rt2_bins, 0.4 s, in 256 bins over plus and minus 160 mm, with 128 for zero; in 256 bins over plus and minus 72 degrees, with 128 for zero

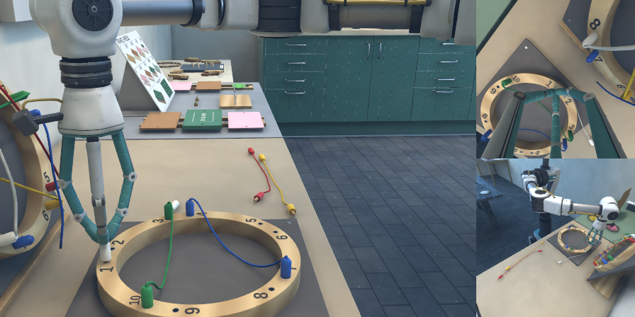R 675 -106 845, 1 0 -100, 26 -97 0, 0, tips 0 -5 201, 5 3 202, -5 4 201. Base. Camera 506 465 1145, -2 -95 -32, -100 3 0

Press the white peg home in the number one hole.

0 127 128 114 128 129 128 254 128 131 126 123 125 125 132 126 126 128 128 128
